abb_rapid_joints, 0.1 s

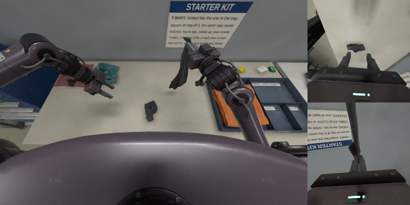R joints -2 38 -5 139 -14 -41 46, 534 -155 431, 95 30 -10, -30 95 0, 2. L joints 84 75 -85 117 -71 17 46, 415 228 252, 1 -44 -90, 100 3 0, 49. Torso joints 843. Base. Head 0 63. Camera 118 1 713, 45 0 -89, 0 -100 0
T_ROB_R: MoveAbsJ [-2.3,37.5,-4.9,139.3,-14.5,-40.6,46.4], vmax, fine, tool0;
T_ROB_R: g_MoveTo 2.4;
T_ROB_L: MoveAbsJ [84.1,75.0,-85.5,116.7,-71.4,16.6,45.8], vmax, fine, tool0;
T_ROB_L: g_MoveTo 49.1;
Set_torso [842.6];
Set_base [0.0,0.0,0.0];
Set_head [-0.1,63.0];

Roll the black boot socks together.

T_ROB_R: MoveAbsJ [-2.3,37.5,-4.9,139.3,-14.4,-40.6,46.3], vmax, fine, tool0;
T_ROB_R: g_MoveTo 0.0;
T_ROB_L: MoveAbsJ [84.0,75.0,-85.6,116.6,-71.3,16.5,45.8], vmax, fine, tool0;
Set_head [0.0,63.0];
